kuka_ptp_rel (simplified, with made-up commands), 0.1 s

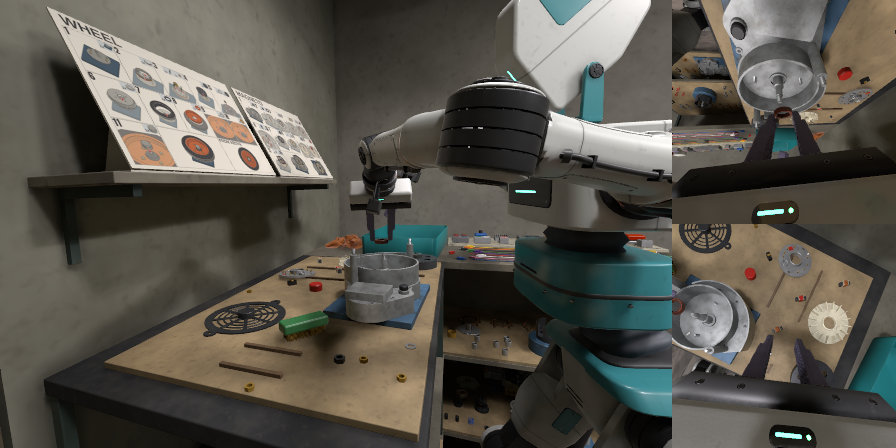R joints 140 74 -114 121 -80 87 -142, 428 -322 1064, 37 4 -93, 14 -99 1, 40. L joints 100 30 -90 101 -65 52 -21, 445 -77 1035, 2 -70 -71, 100 5 -2, 32. Torso joints 326. Base. Camera 413 709 1153, 18 -98 -11, -98 -18 -3

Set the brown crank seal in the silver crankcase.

R: PTP_REL {A1 0.00, A2 0.07, A3 -0.01, A4 0.01, A5 -0.01, A6 0.00, A7 -0.04}
L: PTP_REL {A1 -1.38, A2 -0.68, A3 -0.75, A4 0.07, A5 -1.20, A6 -1.53, A7 -0.22}
L: GRIP(21.8)
